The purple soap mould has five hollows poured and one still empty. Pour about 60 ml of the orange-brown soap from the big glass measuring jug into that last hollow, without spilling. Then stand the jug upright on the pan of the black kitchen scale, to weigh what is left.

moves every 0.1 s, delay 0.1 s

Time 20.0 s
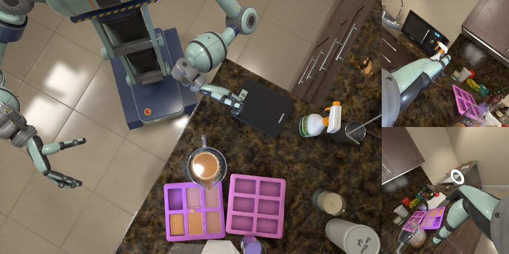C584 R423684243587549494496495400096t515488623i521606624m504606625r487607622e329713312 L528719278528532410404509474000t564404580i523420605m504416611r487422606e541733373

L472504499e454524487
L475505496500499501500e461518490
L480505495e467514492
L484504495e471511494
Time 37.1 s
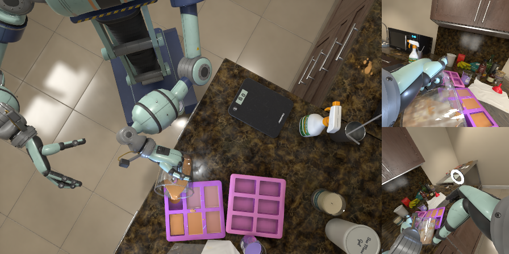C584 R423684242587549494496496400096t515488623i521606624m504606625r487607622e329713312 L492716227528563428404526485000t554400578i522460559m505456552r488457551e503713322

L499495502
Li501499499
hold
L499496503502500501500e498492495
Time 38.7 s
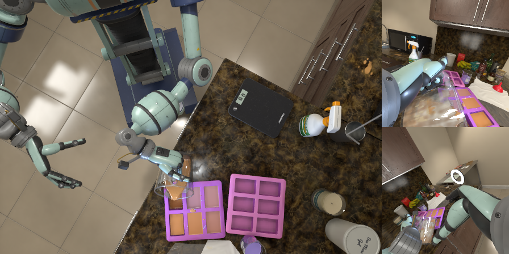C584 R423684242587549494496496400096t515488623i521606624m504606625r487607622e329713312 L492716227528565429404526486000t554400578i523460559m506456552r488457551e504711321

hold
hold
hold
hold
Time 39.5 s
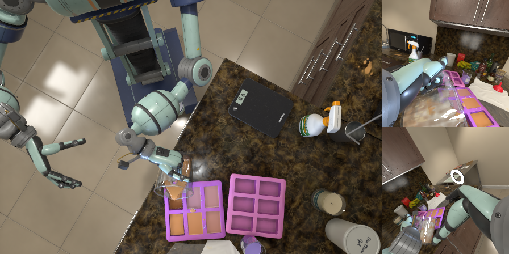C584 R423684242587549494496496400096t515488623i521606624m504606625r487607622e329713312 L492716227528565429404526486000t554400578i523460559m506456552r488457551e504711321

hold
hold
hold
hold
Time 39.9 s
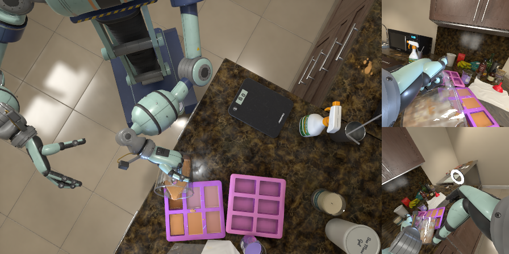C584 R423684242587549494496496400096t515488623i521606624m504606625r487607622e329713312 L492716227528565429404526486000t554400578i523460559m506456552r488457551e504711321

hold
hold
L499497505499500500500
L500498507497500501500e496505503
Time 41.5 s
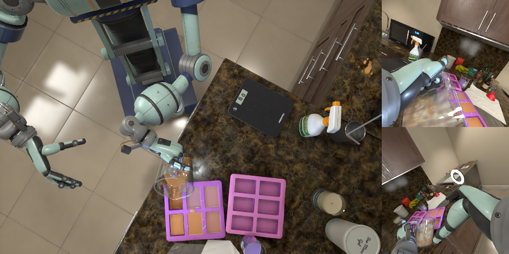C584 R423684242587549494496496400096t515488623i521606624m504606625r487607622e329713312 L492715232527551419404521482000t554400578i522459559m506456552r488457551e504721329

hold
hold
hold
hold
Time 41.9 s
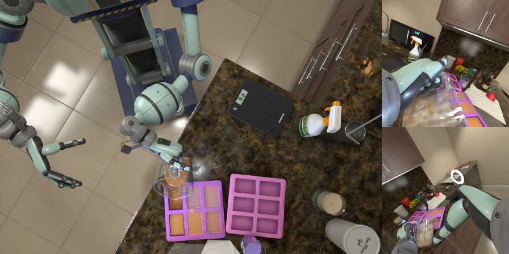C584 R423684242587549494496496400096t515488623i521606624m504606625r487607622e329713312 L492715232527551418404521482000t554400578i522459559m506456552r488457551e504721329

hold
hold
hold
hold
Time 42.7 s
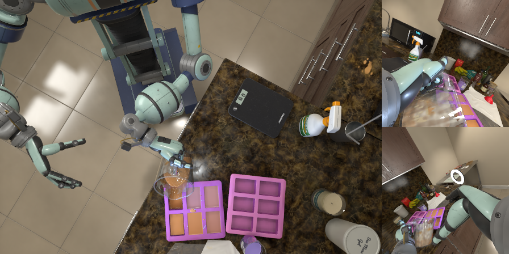C584 R423684242587549494496496400096t515488623i521606624m504606625r487607622e329713312 L493713234528544415404520480000t554400578i522459559m506456552r488457551e506722330

L514490521490503500500
L522491525489505501500e531510520
L529492528489506502500e536512528
L532493530489507503500r500499498e533517537
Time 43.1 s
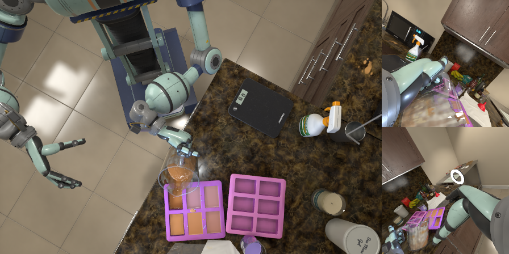C584 R423684242587549494496496400096t515488623i521606624m504606625r487607622e329713312 L501710242521531407403516483000t554400578i522459559m506456552r488457550e518728340

L533494531489508503500
L532494531489508502500
L532494531489508502500
L534495531489509503500
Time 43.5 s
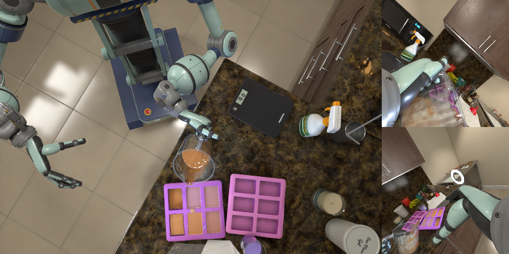C584 R423684242587549494496496400096t515488623i521606624m504606625r487607622e329713312 L515708254509517402401511492000t554400578i522459559m506457552r488457550e534732359

L537496530489509503500e544488546
L539497529491510504500e544481547
L541499528492510504500e543474548
L542502528493510504500e539469548
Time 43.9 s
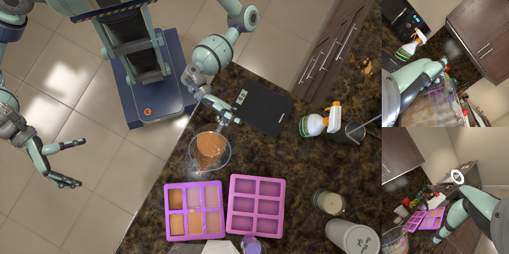C584 R423684242587549494496496400096t515488623i521606624m504606625r487607622e329713312 L531707266494504400400506506000t554400578i522459559m506457552r488457550e553725382

L543502527494510504500e535463545
L543502526494511505500e530460541
L545502526493511505500e525458537
L545504526494510505500
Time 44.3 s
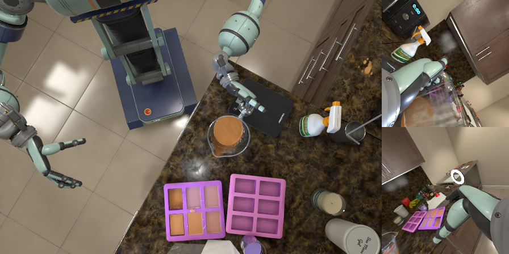C584 R423684242587549494496496400096t515488623i521606624m504606625r487607622e329713312 L549709276479495402402502521000t554400578i522459559m506457552r488457550e567706403

L544503526494509505500
L543502525494509505500
L540502524494509505500
L538501523495508505500
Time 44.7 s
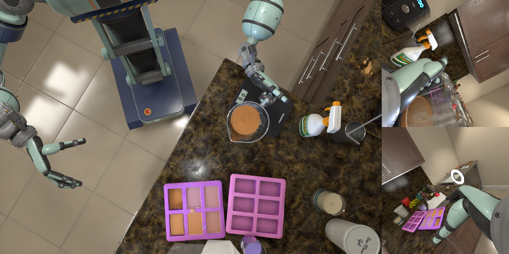C584 R423684242587549494496496400096t515488623i521606624m504606625r487607622e329713312 L565711286465486407406500535000t554400578i522459559m506457552r488457550e573687413

L534501521495507504500
L530500519495506504500
L526501518496505504500
L522501516497505503500
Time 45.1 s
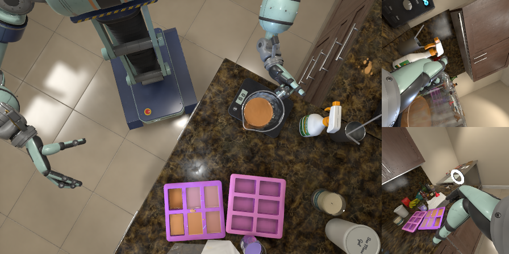C584 R423684242587549494496496400096t515488623i521606624m504606625r487607622e329713312 L578712293457480412410499544000t554400578i522460559m506457552r488457550e575676413

L517504513498503503500
L513506511498501503500
L508506509498500502500
L505504507
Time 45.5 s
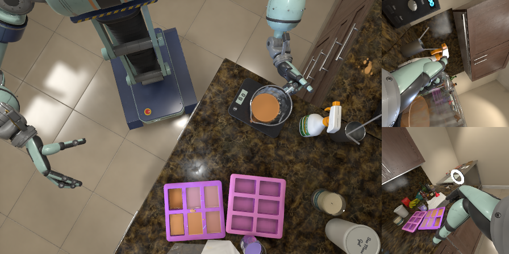C584 R423684242587549494496495400096t515488623i521606624m504606625r487607622e329713312 L584716296454478414412498547000t554400578i522459559m506457552r488457550e574678414

L501501505
hold
hold
hold
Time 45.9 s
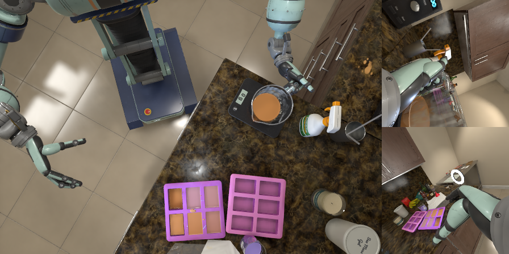C584 R423684242587549494496496400096t515488623i521606624m504606625r487607622e329713312 L585717297454477414412498547000t554400578i522460559m506457552r488457550e574680414

hold
L501498505498500503500
L504501505496500505500
L505504506495500507500
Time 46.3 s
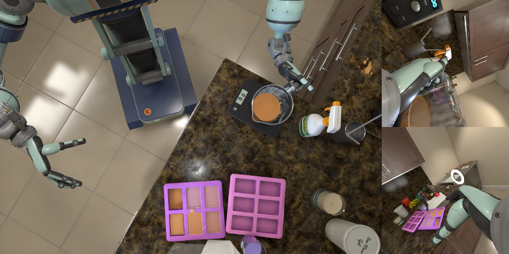C584 R423684242587549494496495400096t515488623i521606624m504606625r487607622e329713312 L586718297455474414412497547000t554400578i522460559m506457552r488457550e573682415

L505504506495500507500
L504504506495500506500
L504503505495500506500
L503503504496500505500
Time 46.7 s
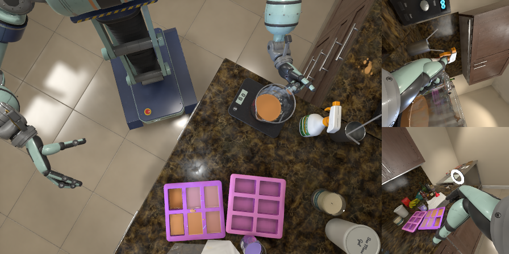C584 R423684242587549494496495400096t515488623i521606624m504606625r487607622e329713312 L588721298457466416412493548000t554400578i522460559m506457552r488457550e571690415

L502504504497500505500r499499498
L501504504
L500503503498500502500
L499502503
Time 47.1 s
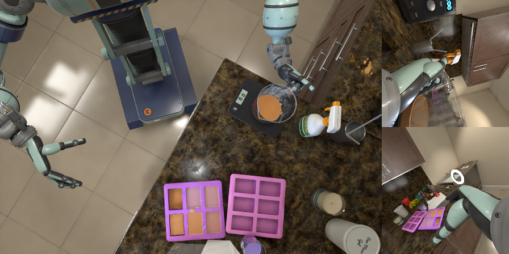C584 R423684242587549494496495400096t515488623i521606624m504606625r487607622e329713312 L590724299458462418413492548000t554400578i522460559m506457552r487458550e570694415

L498501502r500499498
hold
hold
L498498503
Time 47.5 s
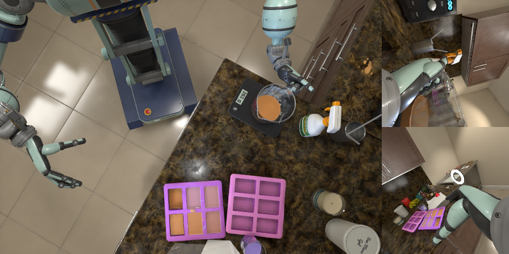C584 R423684242587549494496495400096t515488623i521606624m504606625r487607622e329713312 L589725299458462418413492548000t554400578i522460559m506457552r487458549e569696414

hold
L499500503500499500500i500499497m500499498
L498501504502499499500t502501501i500499510m500502512r501503511
L497502505505500498500t506502501i500487533m499494537r501496535
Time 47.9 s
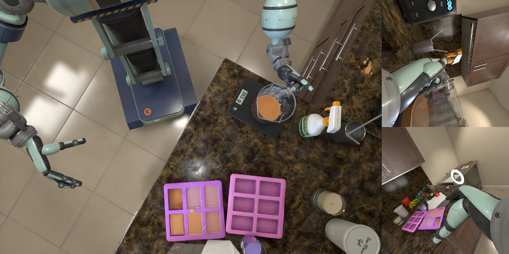C584 R423684242587549494496495400096t515488623i521606624m504606625r487607622e329713312 L589725299458464417412493548000t555400578i522460559m506458553r487459551e569695415

L497502506506500497500t507503502i501463545m499466556r500470553
L498502505506500496500t507503501i502458535m500462545r499461543
L498503505506500496500t505502501i501473514r499470521
L498502505506499496500i500489502m500487506r499488505
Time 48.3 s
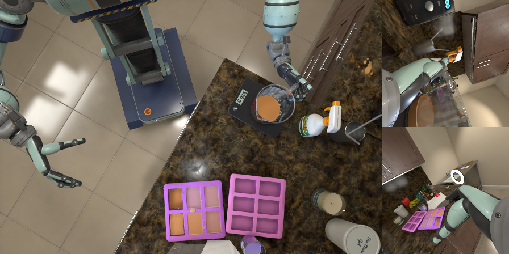C584 R423684242587549494496495400096t515488623i521606624m504606625r487607622e329713312 L589727300456473414412493547000t563404579i523422605m505424609r487427605e571690415

L497501505505499496500m500491502r499495501
L497501505505500495500
L497501506506500495500
L498501506506500496500r500499500
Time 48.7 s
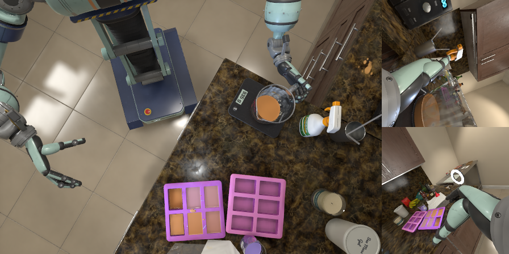C584 R423684243587549494496495400096t515488623i521606624m504606625r487607622e329713312 L588729301456483412411495546000t564404580i523420605m505416611r487422606e572685416

L498501505506500496500
L497501505505500496500
L497499504503500497500
hold
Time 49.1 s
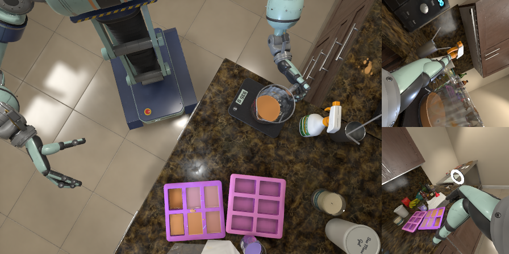C584 R423684242587549494496495400096t515488623i521606624m504606625r487607622e329713312 L587730301455492411411496545000t564404580i523420605m505416611r487422606e573680415

hold
L500498503
L503498506
L507498509500500499500
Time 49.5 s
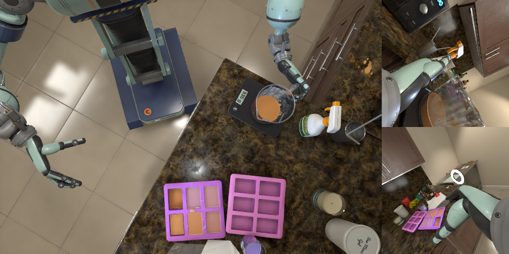C584 R423684242587549494496495400096t515488623i521606624m504606625r487607622e329713312 L588730302455492411411496545000t564404580i523420605m505416611r487422606e574680415

L511499512501500499500
L513499514
L516500517501500499500
L518499519
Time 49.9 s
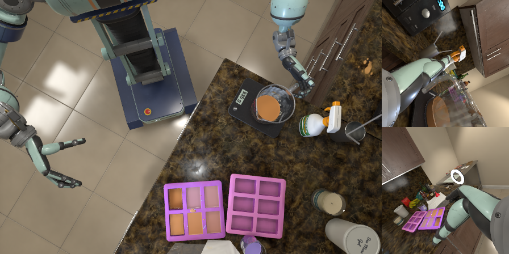C584 R423684242587549494496495400096t515488623i521606624m504606625r487607622e329713312 L594731306455494411411497545000t564404580i523420605m505416611r487422606e574676414

L520493519500500499500
L519488519500500499500
L515482516
L510478513500500500500
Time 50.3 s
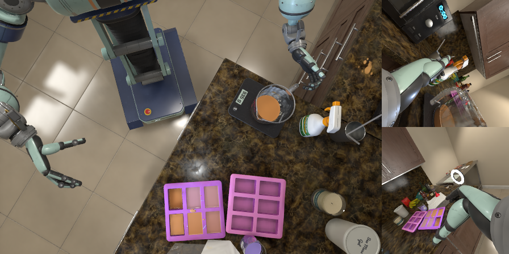C584 R423684243587549494496495400096t515488623i521606624m504606625r487607622e329713312 L602727313455495411411498545000t564404580i523420605m505416611r487422606e576667411

L507478510
L505481508500500500500
L502488505
hold
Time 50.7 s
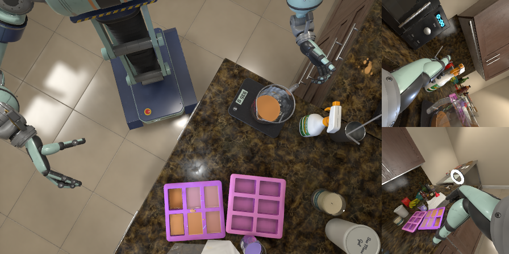C584 R423684242587549494496495400096t515488623i521606624m504606625r487607622e329713312 L605720315455496411411498545000t564404580i523420605m505416611r487422606e576657407

hold
hold
hold
hold
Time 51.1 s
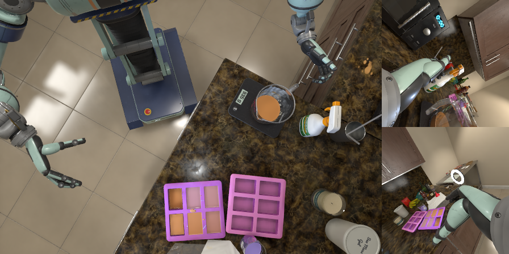C584 R423684242587549494496495400096t515488623i521606624m504606625r487607622e329713312 L605720315455495411411498545000t564404580i523420605m505416611r487422606e576657407

L497499502
L497500501
hold
hold
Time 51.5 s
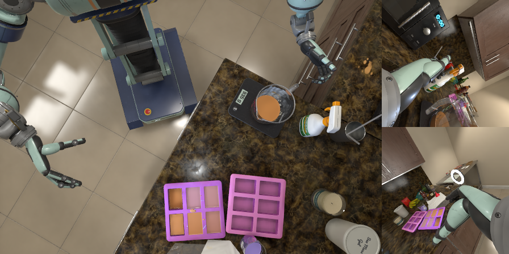C584 R423684242587549494496495400096t515488623i521606624m504606625r487607622e329713312 L605720315455495411411498545000t564404580i523420605m505416611r487422606e576658407

hold
L494505499500505500500
L491512496500510500500
L489519495499512500500
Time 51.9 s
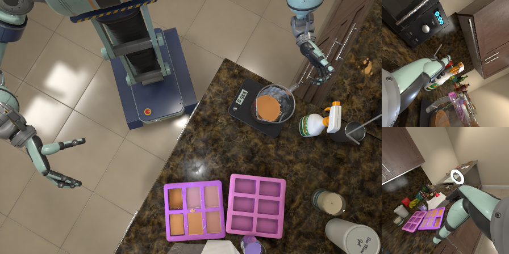C584 R423684242587549494496495400096t515488623i521606624m504606625r487607622e329713312 L603723314449495414414498551000t564404580i523419605m505416611r487422606e576663409

L487520494499512500500e491565520
L482514493500508501500e492548511
L476504490500504501500
L475498492
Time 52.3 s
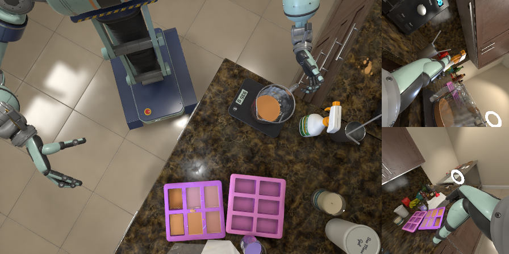C584 R423684243587549494496495400096t515488623i521606624m504606625r487607622e329713312 L597730310439494421421497561000t564404580i523419605m505416611r487422606e574679415

L476497494500501501500
L480496496
L483497497499500501500
L486496498
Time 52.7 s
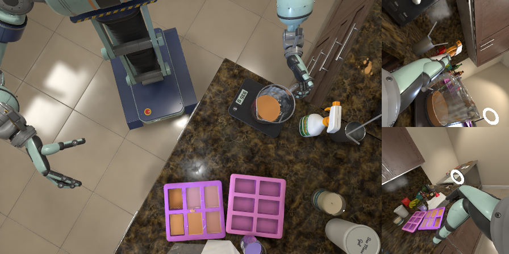C584 R423684242587549494496495400096t515488623i521606624m504606625r487607622e329713312 L589729306439493421421496561000t564404580i523419605m505416611r487422606e574678415

L488497499
hold
L496498503
hold
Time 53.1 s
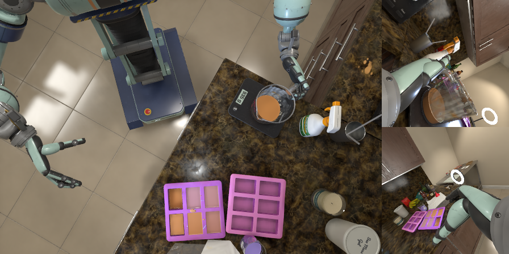C584 R423684242587549494496495400096t515488623i521606624m504606625r487607622e329713312 L586729304439493421421496561000t564404580i523419605m505416611r487422606e574679415

hold
hold
L498497504
Li500505503m498506503r499506503
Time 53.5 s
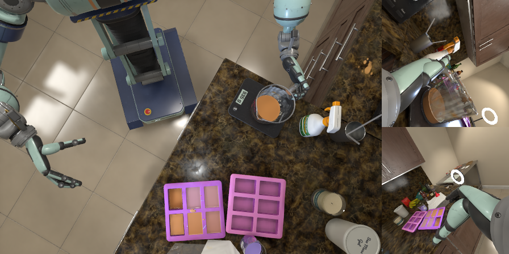C584 R423684242587549494496495400096t515488623i521606624m504606625r487607622e329713312 L586729305439493421421496561000t564404580i523419605m505416611r487422606e574679415

Li501506503
Li501510497m500511496r500511496
Li501510496m501511496r501511496
Li500510496m501511495r501510495
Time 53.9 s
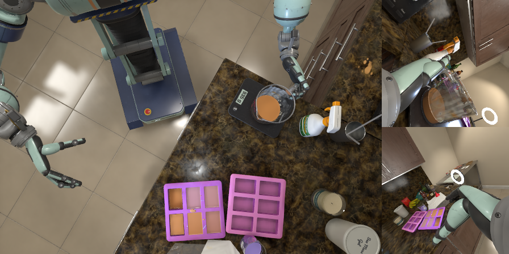C584 R423684242587549494496495400096t515488623i521606624m504606625r487607622e329713312 L586729305439493421421496561000t564404580i524430604m504427610r486433604e574679415

Li499509495m500510495r501509495
Li499509495m500510494r501509494
Li499508494m500509494r501508494
Li499508494m501509493r501508493
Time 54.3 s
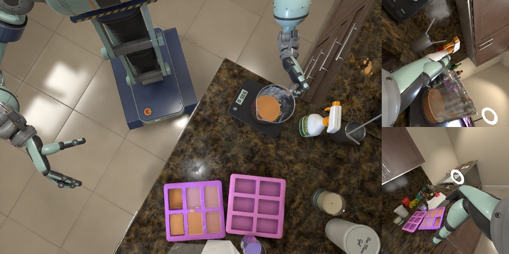C584 R423684242587549494496495400096t515488623i521606624m504606625r487607622e329713312 L586729305439493421421496561000t564404580i523441598m504440604r488444598e574679415

Li499507493m501508493r501507493
Li499506493m500507493r501507493
Li499506493m500507492r501506492
Li499505493m499506492r500505492
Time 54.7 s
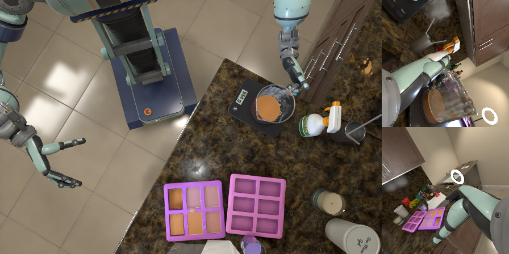C584 R423684242587549494496495400096t515488623i521606624m504606625r487607622e329713312 L586729305439493421421496561000t564404580i522450589m505449594r489453589e574679415

L498497503499500502500i499505493m500506492r500505492
L498496502498500504500i499504493m500505492r499504492
L499495502498500505500i499504492m501504492r500504492
L499495501498500505500i500503492m500504492r501503492
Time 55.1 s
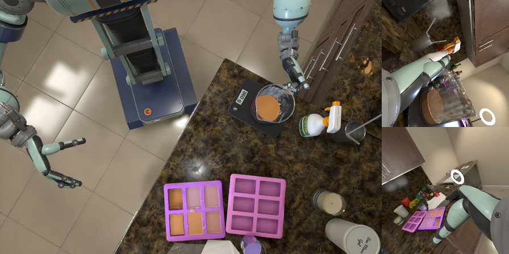C584 R423684242587549494496495400096t515488623i521606624m504606625r487607622e329713312 L586729304439488421421494562000t564404580i521455580m505456584r488458578e573681415

L499496501498500505500i500503492m500503492r502502492
L500496501498500505500i501502493m500502492r502502492
L500496501498500505500i501502493m500502492r503501492
L500496501498499505500i501501493m500501492r502500493
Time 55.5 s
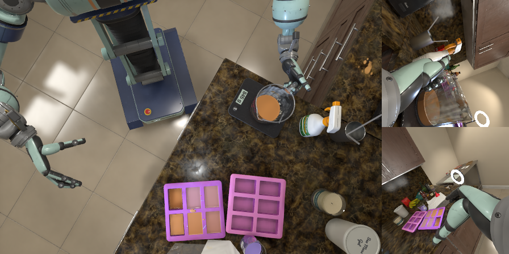C584 R423684242587549494496495400096t515488623i521606624m504606625r487607622e329713312 L586728303440482422422490562000t564404580i521459571m505459573r491461568e573684415

L500495501498499505500i500501493m500501492r501500493
L500495502497500505500i498500493m500500493r498500493
L500495502497500505500i497500493r497500493
L499496501498500506500i497499494r497500494
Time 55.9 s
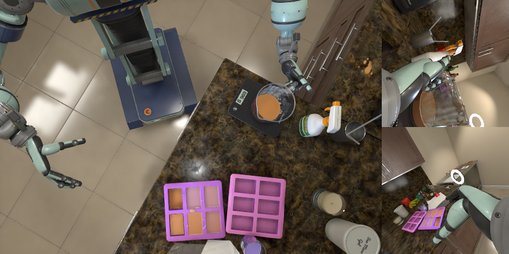C584 R423684242587549494496495400096t515488623i521606624m504606625r487607622e329713312 L587726302442474423423487562000t564404580i520461564m505460564r490460560e572687415

L499496501499500505500i499498496r497501495
Li501496500r498504496
Li503495502r501505498
Li503495502r504504500
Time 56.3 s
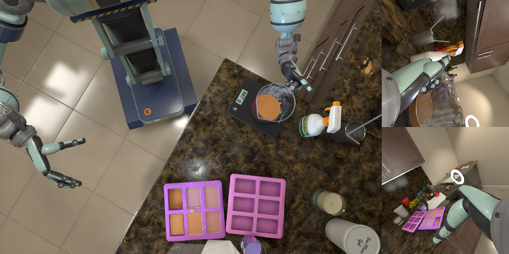C584 R423684242587549494496495400096t515488623i521606624m504606625r487607622e329713312 L587726301443471423423485562000t564404580i519460562m505460564r488463556e572688415

Li503495502r504502504
Li502499502m500499502r499499502
Lt498499500i501499501m500499501
Li501499500m500499500r498499500
